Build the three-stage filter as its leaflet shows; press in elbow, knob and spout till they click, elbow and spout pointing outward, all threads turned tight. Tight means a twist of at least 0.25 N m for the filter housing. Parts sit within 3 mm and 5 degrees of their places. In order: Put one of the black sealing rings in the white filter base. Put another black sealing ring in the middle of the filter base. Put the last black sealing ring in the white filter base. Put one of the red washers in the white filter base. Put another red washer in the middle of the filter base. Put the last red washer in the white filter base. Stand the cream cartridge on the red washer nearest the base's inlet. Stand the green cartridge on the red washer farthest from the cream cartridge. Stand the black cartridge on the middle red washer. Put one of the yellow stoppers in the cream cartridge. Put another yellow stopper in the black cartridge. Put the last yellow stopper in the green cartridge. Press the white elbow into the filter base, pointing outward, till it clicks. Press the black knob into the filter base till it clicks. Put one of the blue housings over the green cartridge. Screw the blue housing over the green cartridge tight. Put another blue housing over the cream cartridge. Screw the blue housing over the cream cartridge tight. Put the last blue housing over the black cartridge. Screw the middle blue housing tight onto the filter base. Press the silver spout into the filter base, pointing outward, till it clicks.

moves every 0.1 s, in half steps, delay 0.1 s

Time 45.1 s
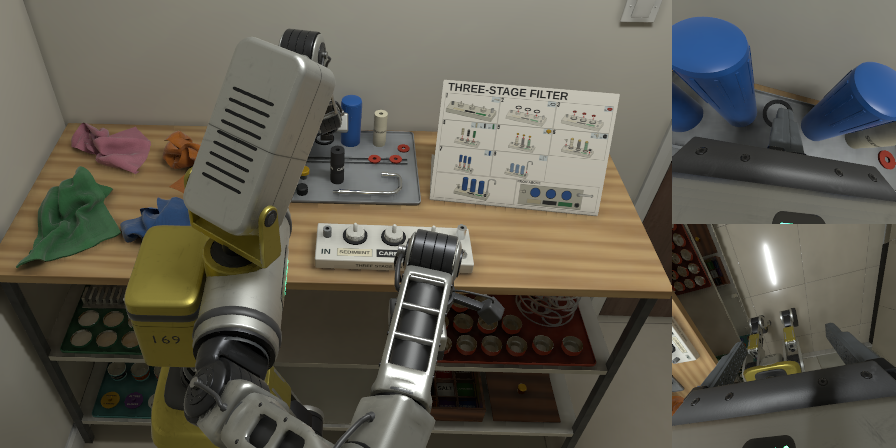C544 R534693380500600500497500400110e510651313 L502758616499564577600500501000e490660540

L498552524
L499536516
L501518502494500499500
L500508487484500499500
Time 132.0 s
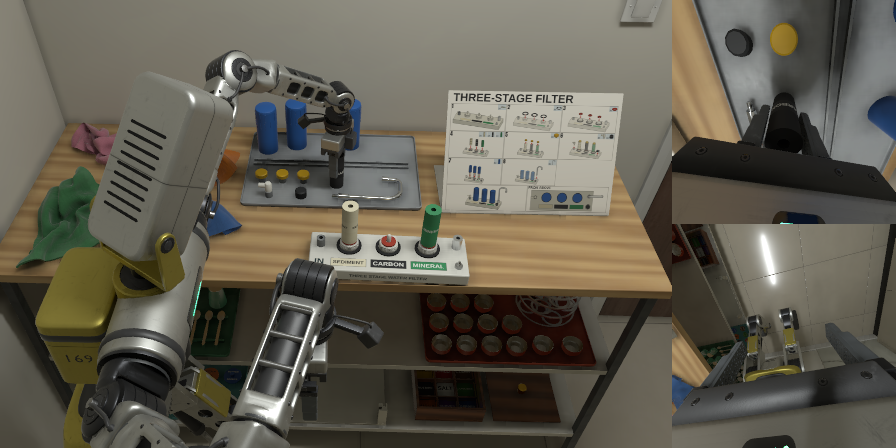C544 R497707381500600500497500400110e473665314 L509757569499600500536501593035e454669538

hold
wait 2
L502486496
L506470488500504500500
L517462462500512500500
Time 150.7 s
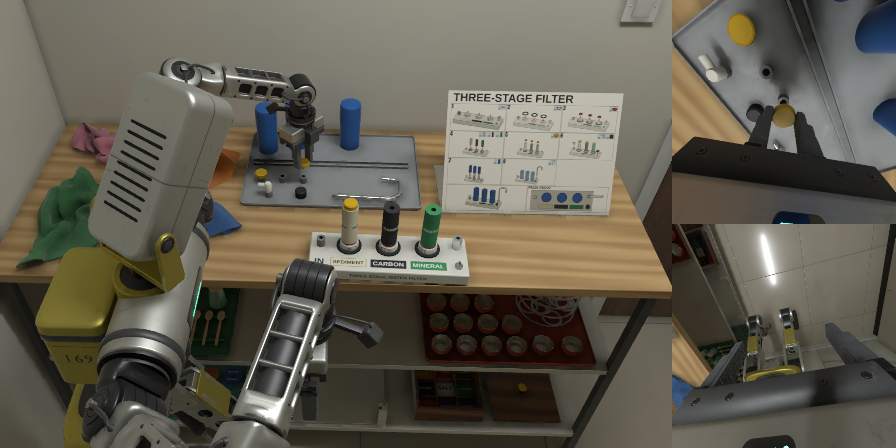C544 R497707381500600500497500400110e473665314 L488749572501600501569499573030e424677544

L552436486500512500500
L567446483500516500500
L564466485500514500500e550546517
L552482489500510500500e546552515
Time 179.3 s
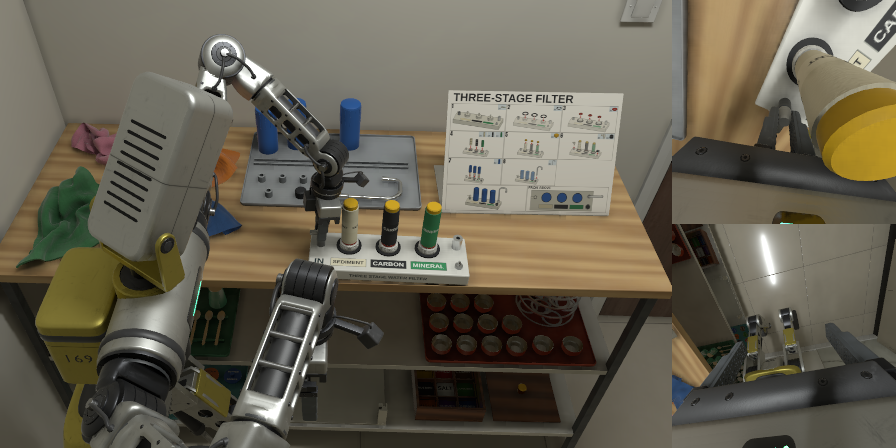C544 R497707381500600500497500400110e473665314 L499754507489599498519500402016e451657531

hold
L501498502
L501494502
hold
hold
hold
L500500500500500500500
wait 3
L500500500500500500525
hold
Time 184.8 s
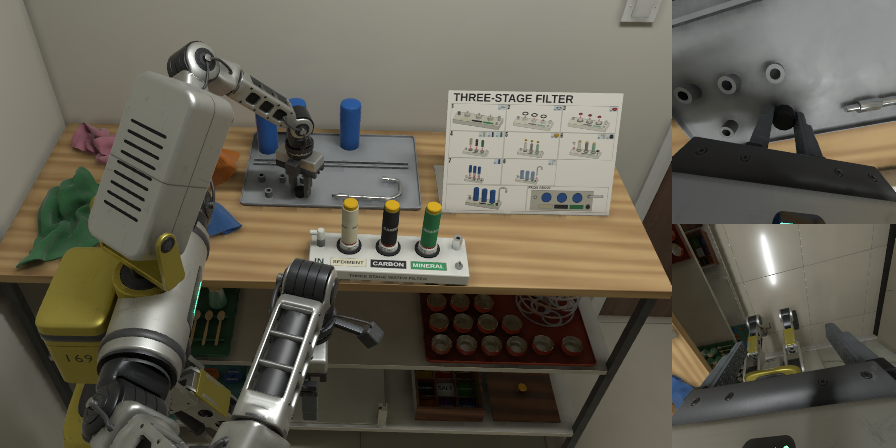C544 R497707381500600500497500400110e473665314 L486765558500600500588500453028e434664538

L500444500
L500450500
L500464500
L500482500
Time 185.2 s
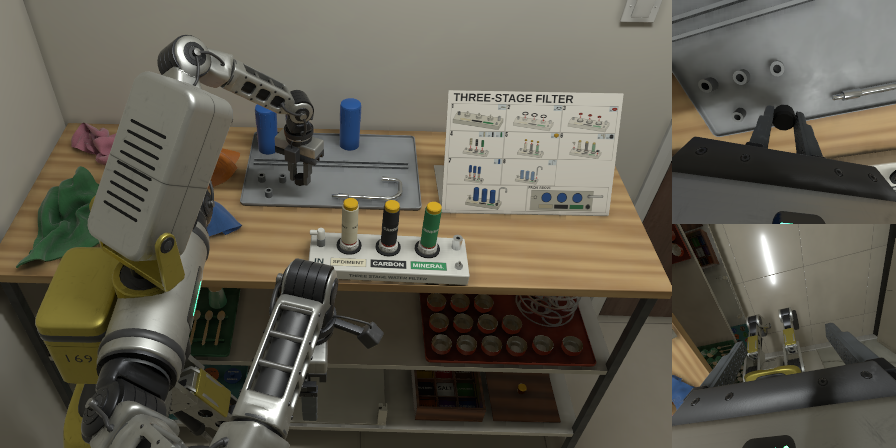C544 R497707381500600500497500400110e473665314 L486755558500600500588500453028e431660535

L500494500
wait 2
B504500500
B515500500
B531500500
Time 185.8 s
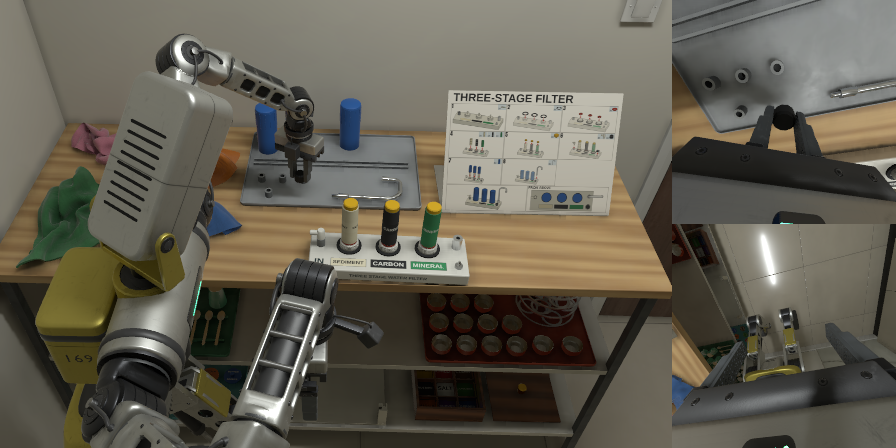C544 R497707381500600500497500400110e475665314 L487754558500600500588500453028e433659535

B545500500
B554500500
B556500500
B552500500
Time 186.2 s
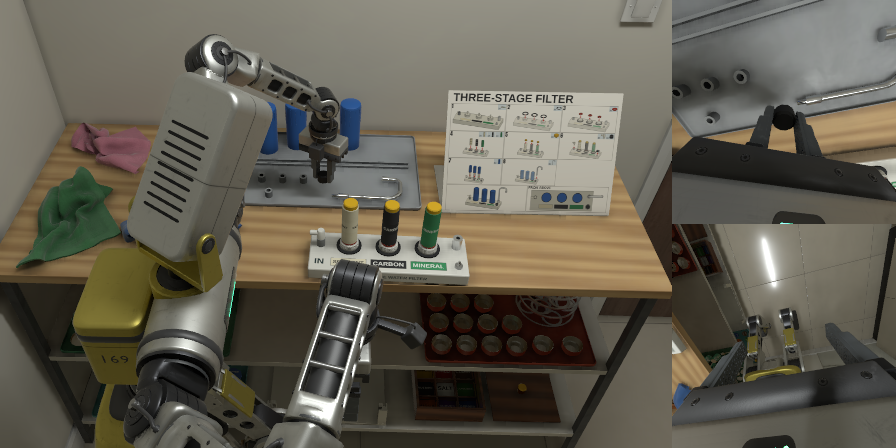C544 R518707381500600500497500400110e497665314 L507754557500600500588500453028e455659534

B542500500
B528500500
B512500500
hold
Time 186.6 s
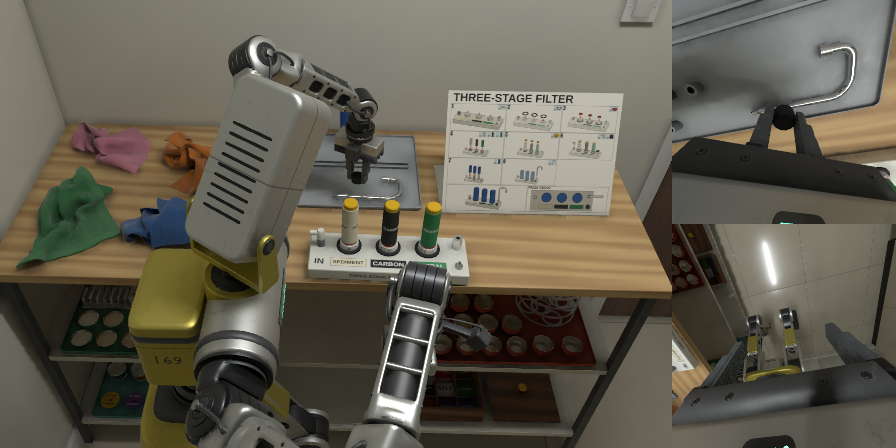C544 R534707380500600500497500400110e510665313 L524754557499600500588501453028e468659534

hold
hold
hold
hold
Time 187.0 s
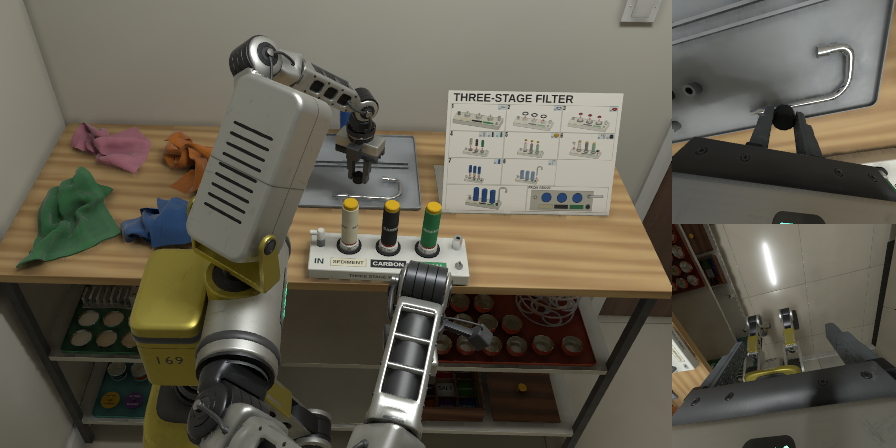C544 R533707380500600500497500400110e510665313 L523754557500600500588500453028e467659534

hold
L500480500
L502458496
L512440483500506500500
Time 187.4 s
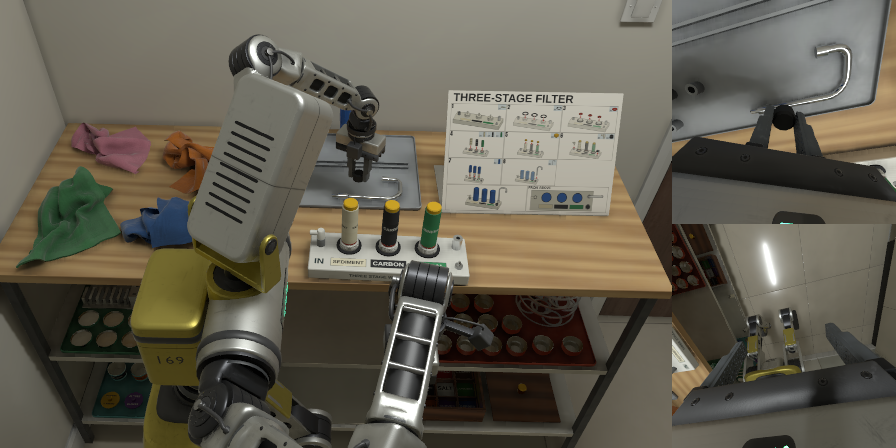C544 R533707380500600500497500400110e510665313 L523750557500600501588500453028e466657532

L527434465500512500500
L547436443500520500500
L560442423498526501500
L569452411498532501500e526504505
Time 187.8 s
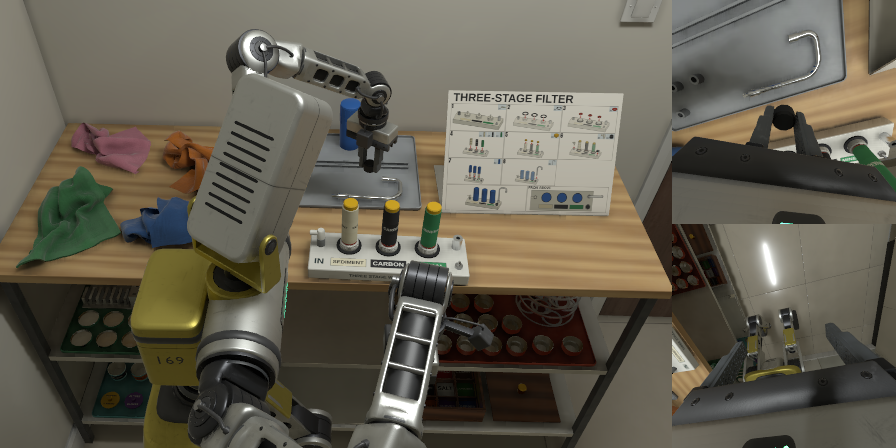C544 R533707380500600500497500400110e510665313 L532736545499600501581501441028e468653529

L572458406500536500500e536510508
L574462405499538498500e553500498
L576462404499540498500
L576462404499544498500e569498489
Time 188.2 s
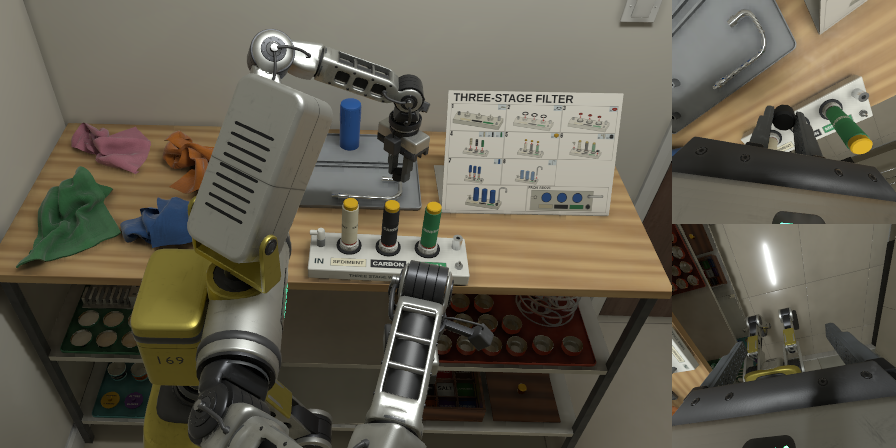C544 R534707380500600500497500400110e510665313 L548727525500600501561501421028e479653528

L576462404497544500500e573504488
L575464407497542500500e578508484
L573468411499540498500e580516483
L565482419499534498500e575522484
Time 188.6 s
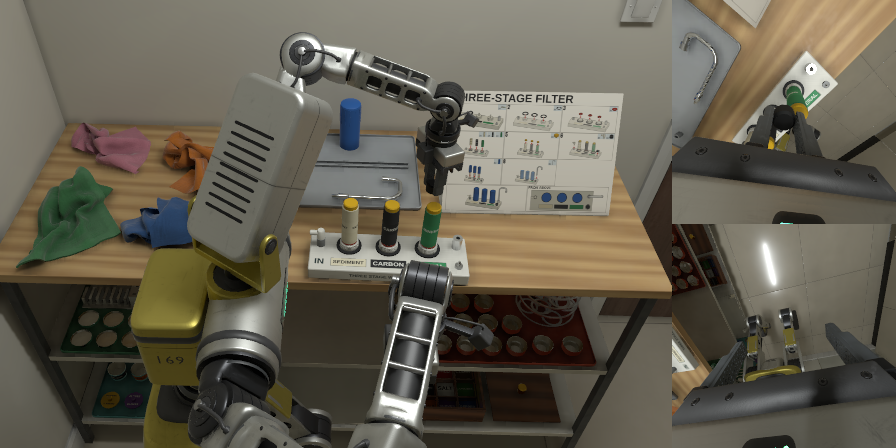C544 R534707380500600500497500400110e510665313 L564720505499600501533501406028e496654525

L556502431499528498500e570524483
L547528443499524498500e561526485
L540550453499522498500e554534489
L528572464499520498500e548540497
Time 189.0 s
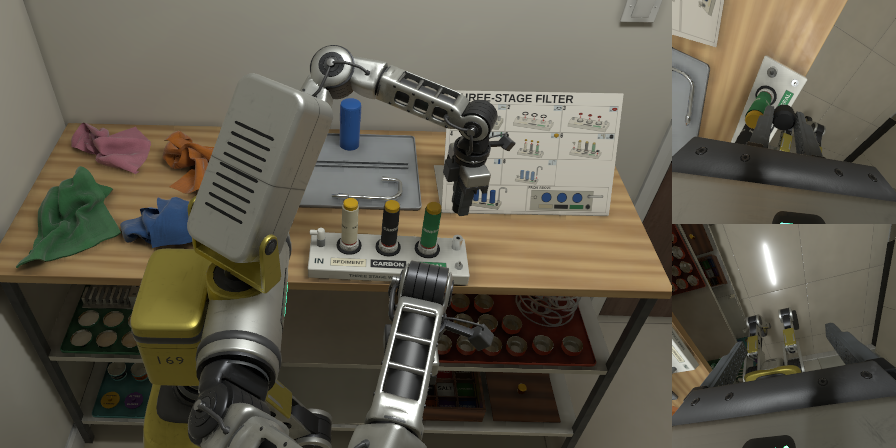C544 R533707380500600500497500400110e510665313 L574724492500600501514501401028e509660521

L519588476499520498500e540538500
L510600487500514500500e533536501
L505602496500508500500
L502582499499504498500
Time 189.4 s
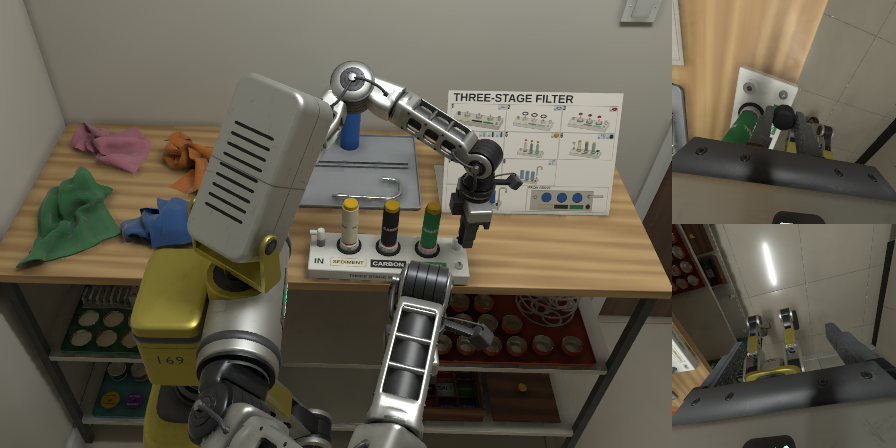C544 R534707380500600500497500400110e510665313 L577745488499600501504501400028e517668521

L500556500499502498500
L500528500
hold
hold
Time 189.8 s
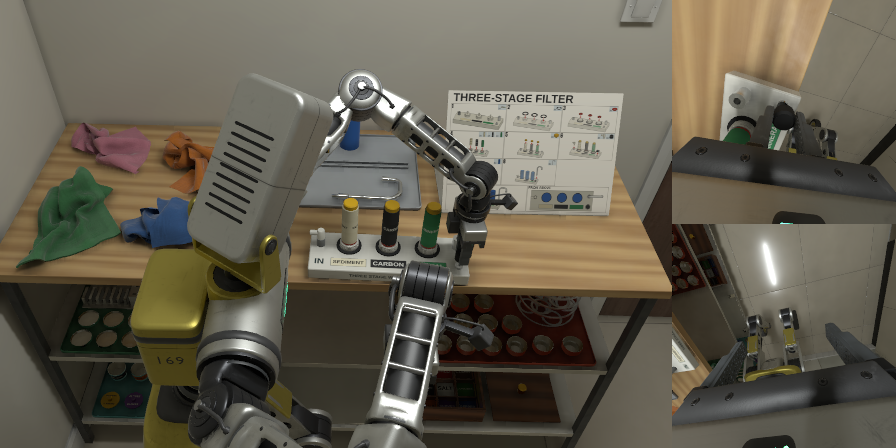C544 R534707380500600500497500400110e510665313 L577753488500600500503500400028e519670521

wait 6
L497500500
hold
hold
hold
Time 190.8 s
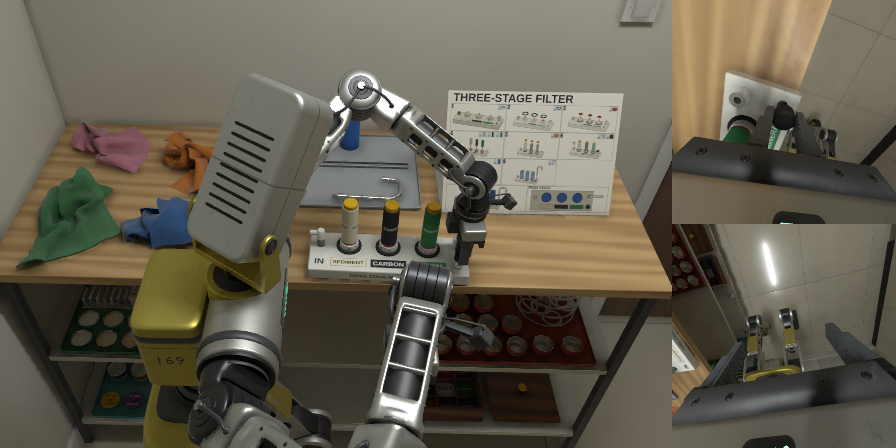C544 R534707380500600500497500400110e510665313 L577752488500600500503500400028e518670521

L498502501
L498504504
L498508504
L500510503
L498512501
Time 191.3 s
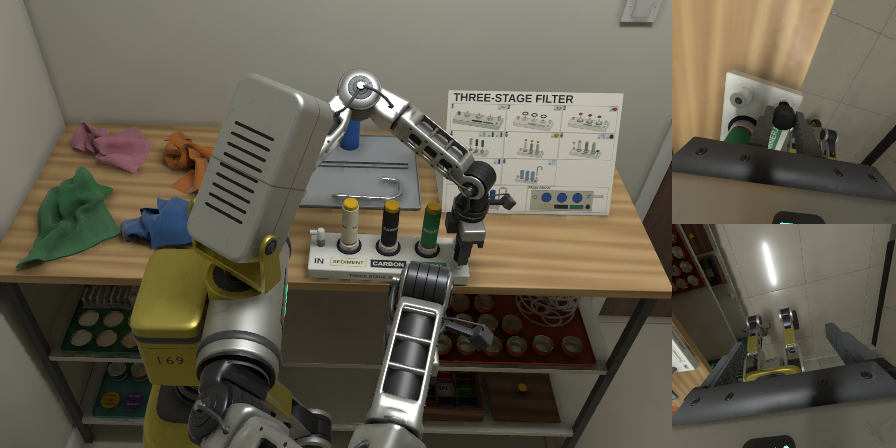C544 R533707380500600500497500400110e510665313 L576754489500600500503500400028e518671521

L500512500
L500512500
L500512500
L500516500
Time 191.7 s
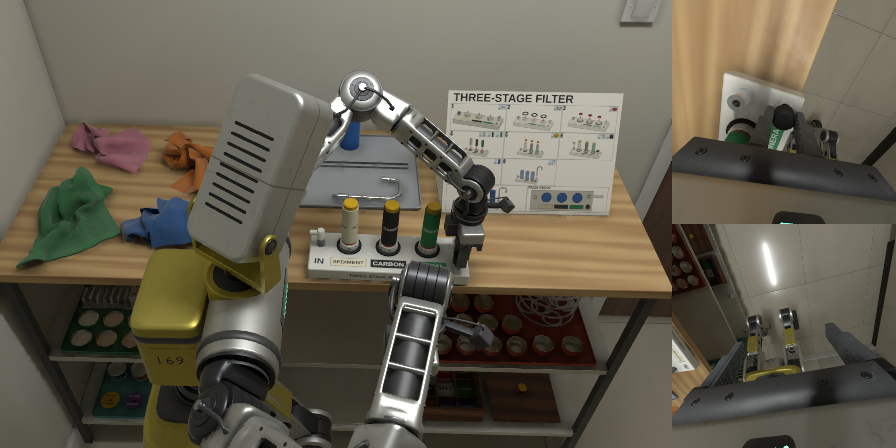C544 R533707380500600500497500400110e510665313 L576755489500600500503500400028e519671521

L500500500
hold
hold
hold
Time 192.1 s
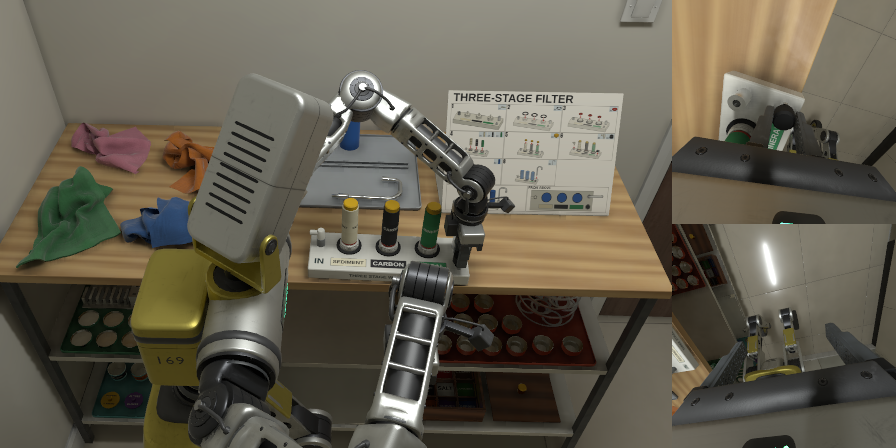C544 R534707380500600500497500400110e510665313 L576756489500600500503500400028e519671521

hold
hold
L499502498
L497504500
L497508500
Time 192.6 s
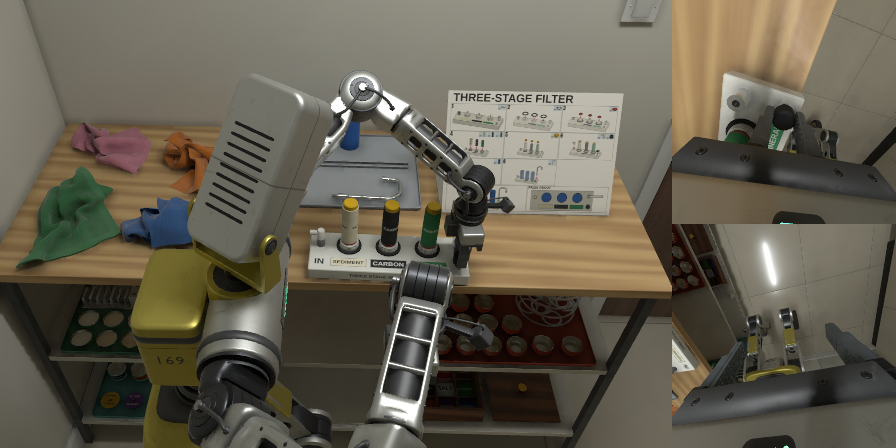C544 R534707380500600500497500400110e510665313 L576756489501600500503500400028e519671521

hold
hold
L497506500
hold
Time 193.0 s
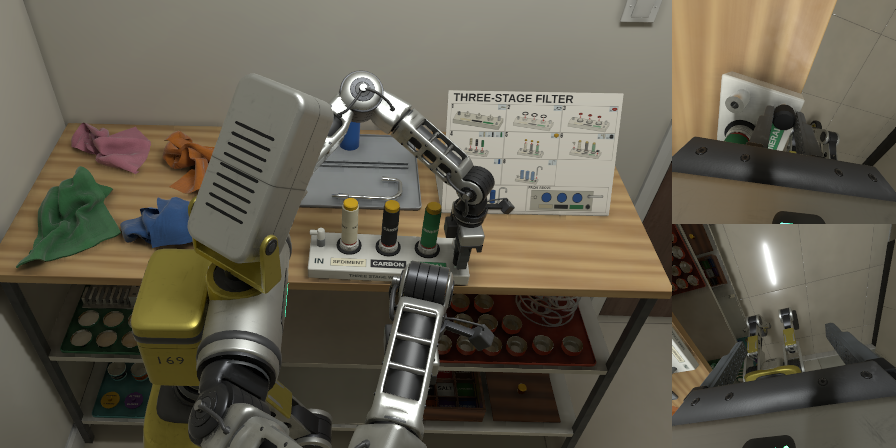C544 R534707380500600500497500400110e510665313 L577757489501600500503500400028e519672521

L498506501
hold
L497504500
L497504500
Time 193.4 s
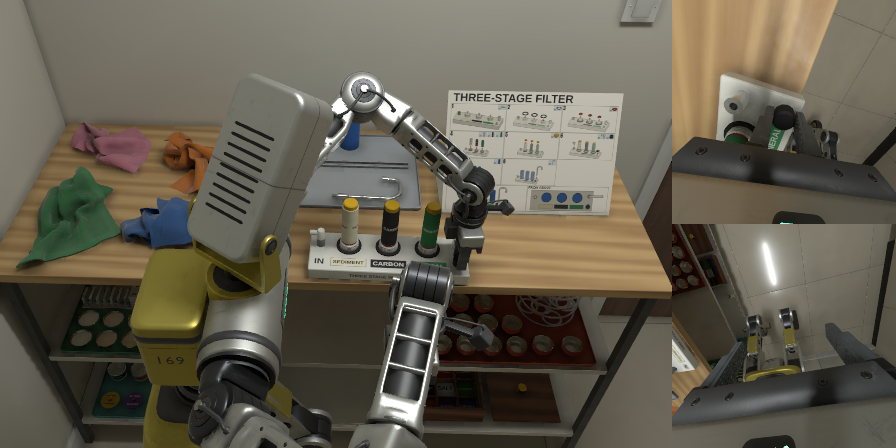C544 R534707380500600500497500400110e510665313 L577757489500600500503500400028e519672521

L497506500
L496506501
L496506501
hold
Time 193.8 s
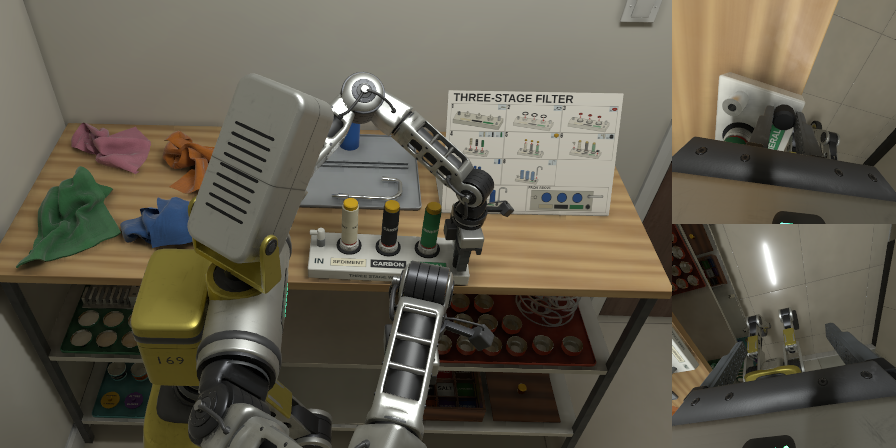C544 R534707380500600500497500400110e510665313 L577758489501600500503500400028e520672521

L496506501
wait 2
L496508501
L498508501
L498510501
hold
L498508501
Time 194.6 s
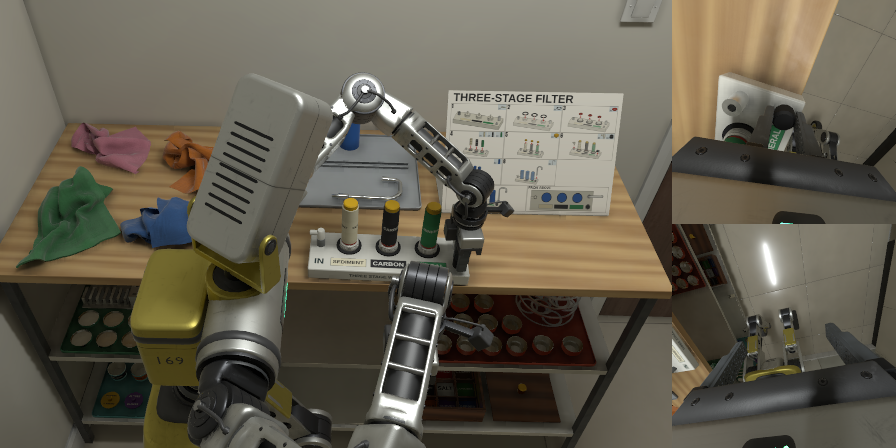C544 R533707380500600500497500400110e510665313 L577758489500600500503500400028e520672521

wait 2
L500508503
L498506501
L497506500
L497508500
L497508502
L495508504
hold
L498508504501500502500
hold
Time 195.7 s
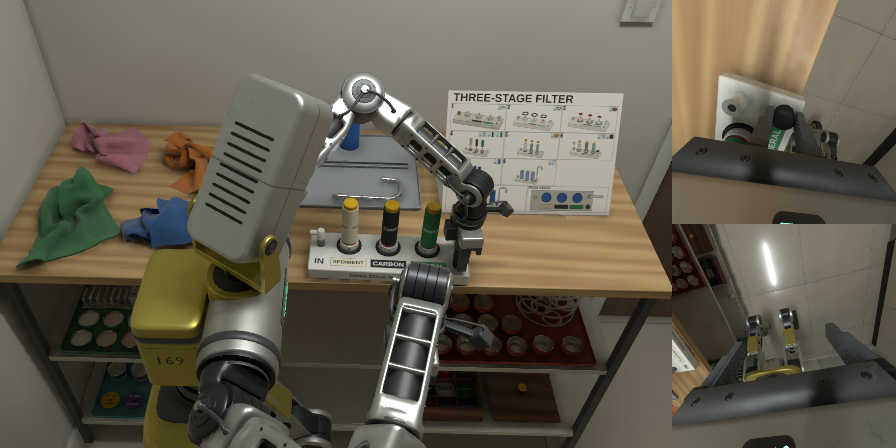C544 R533707380500600500497500400110e510665313 L577758489501600500503500400028e520672521

L499508506
L501508504
L501508502
hold
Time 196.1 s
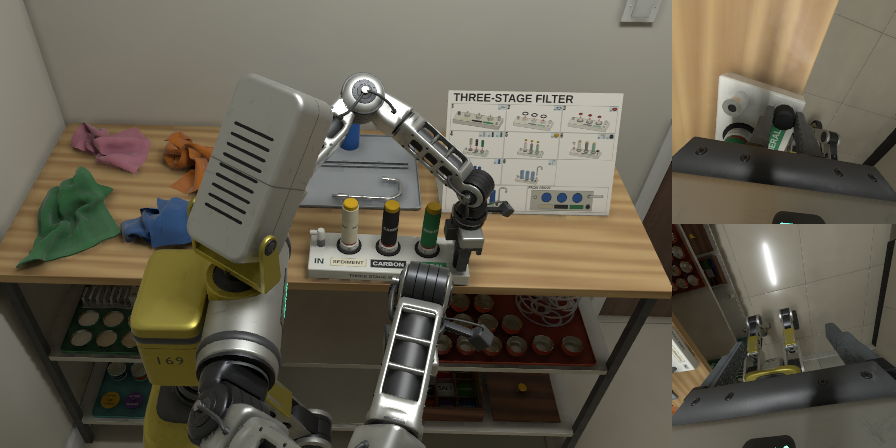C544 R533707380500600500497500400110e510665313 L577758489500600501503501400028e520672521

L500508500
L502508499
L500506497
L498506497
hold
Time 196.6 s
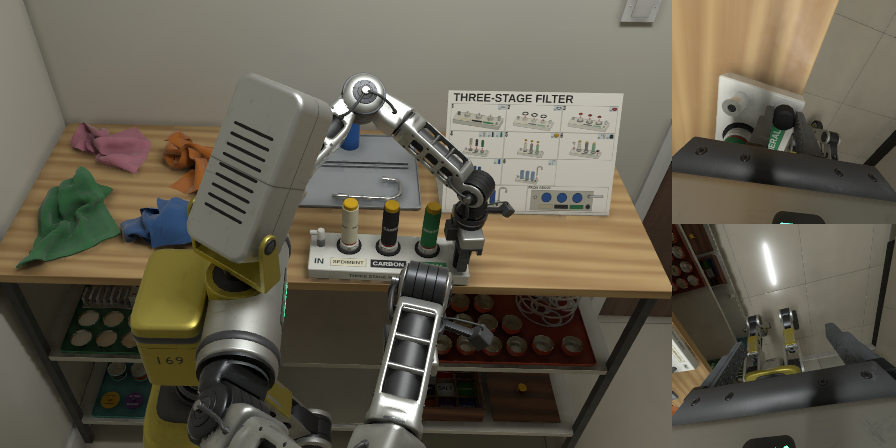C544 R533707380500600500497500400110e510665313 L577758489500600501503501400028e520672520

L495508496
L493508498
hold
L492506499
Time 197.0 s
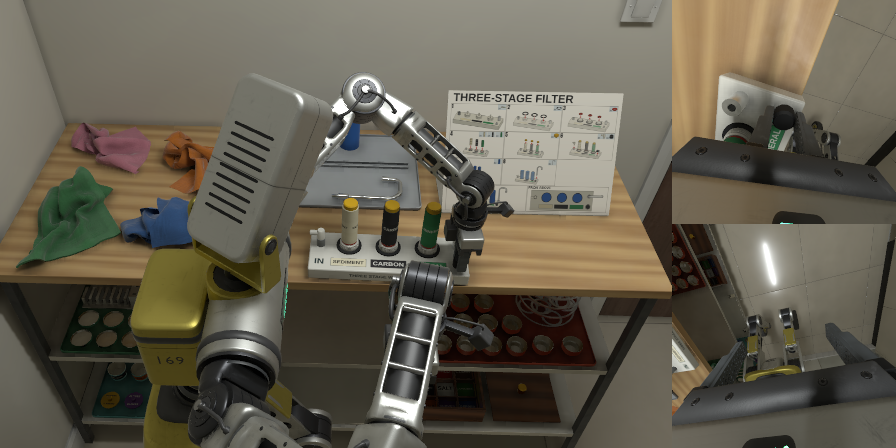C544 R534707380500600500497500400110e510665313 L577758489501600501503501400028e520672521

L490508500
L488508501
hold
L490508503
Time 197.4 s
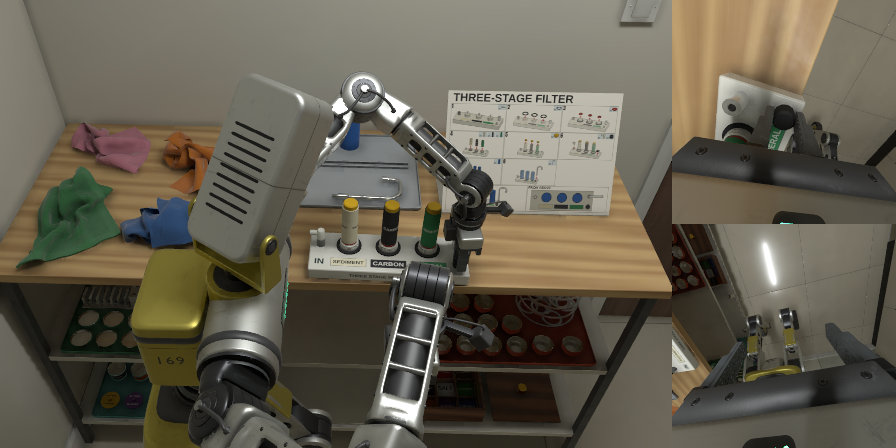C544 R534707380500600500497500400110e510665313 L577758489502600501503501400028e519672521

L492508503
L495510504
L498510504
L501510504
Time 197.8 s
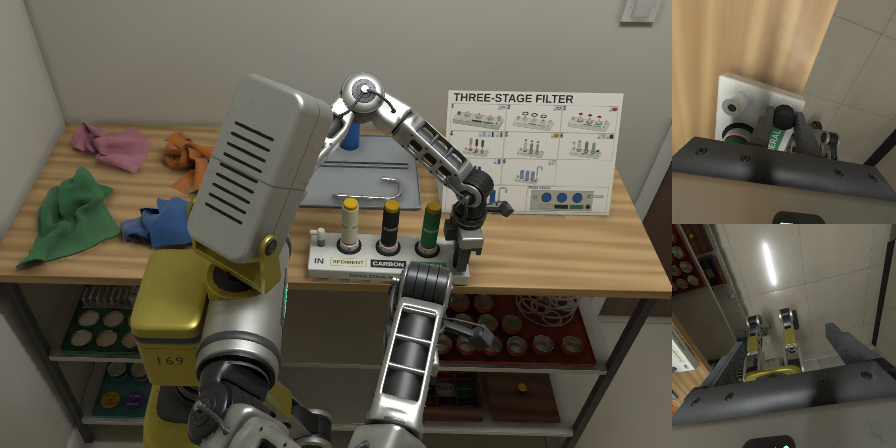C544 R533707380500600500497500400110e510665313 L577758489501600500503500400028e520672521

L502510503
L502508503
hold
L502508503
hold
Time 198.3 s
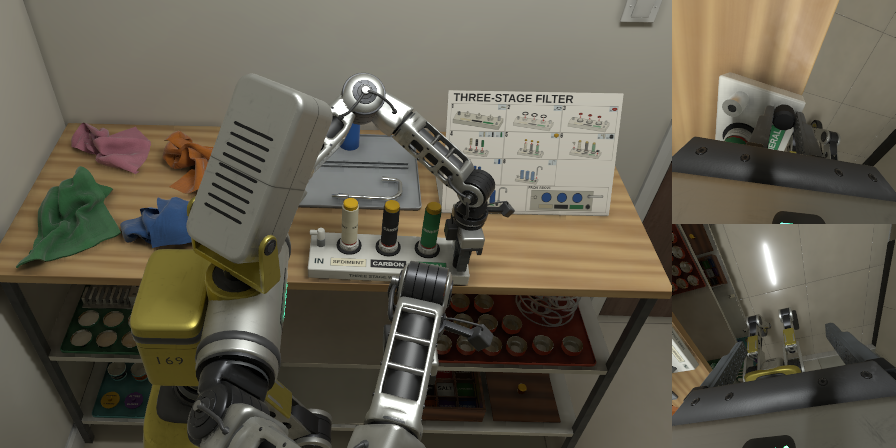C544 R533707380500600500497500400110e510665313 L577758489500600500503500400028e520672520

L505508504
hold
L505506504
L508506504
L510506503
L511508502
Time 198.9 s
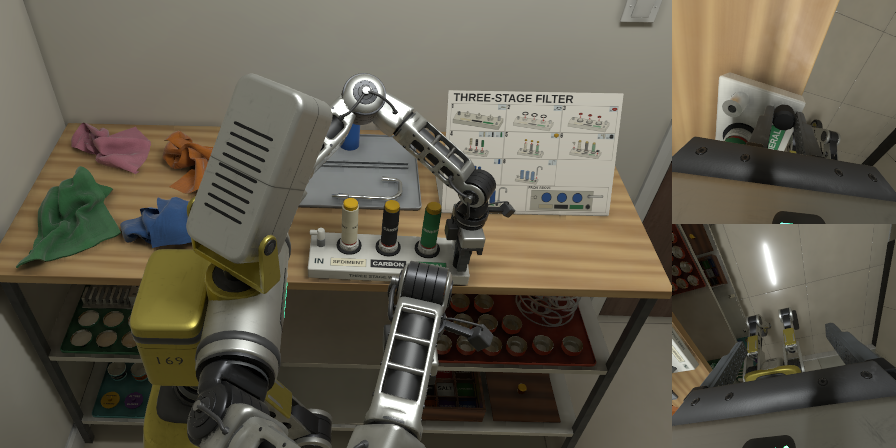C544 R533707380500600500497500400110e510665313 L577758489499600500503500400028e521672520

L513506500
L514506499
L503502500500500500500
hold
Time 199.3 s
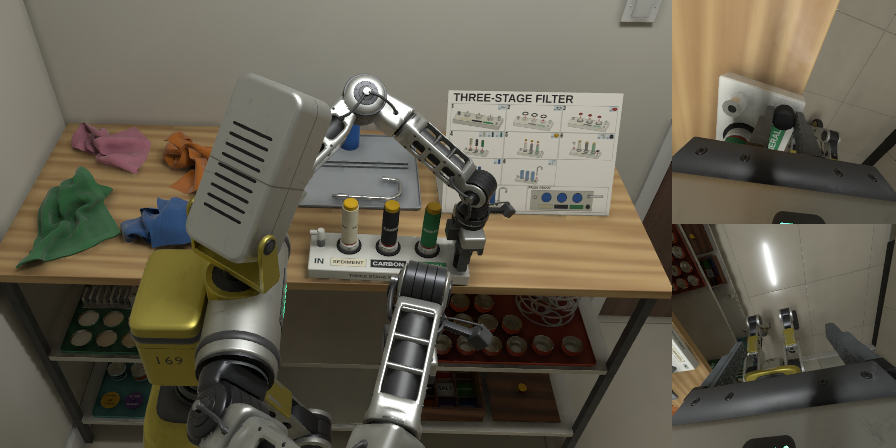C544 R533707380500600500497500400110e510665313 L577758489498600501503501400028e521672520

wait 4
L503504500
L503508500
L503510500
L503514500
L503516500
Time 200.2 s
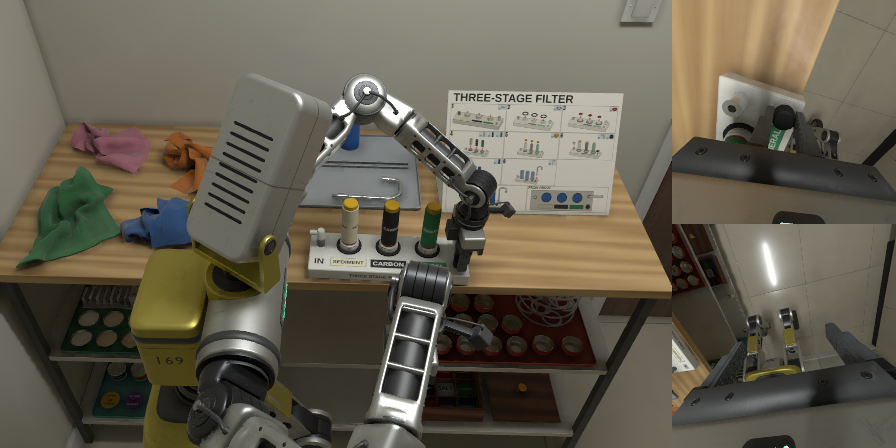C544 R533707380500600500497500400110e510665313 L577758489498600501503501400028e521672520

L503520500
L503522500
L503524500
L503526500
L503530500
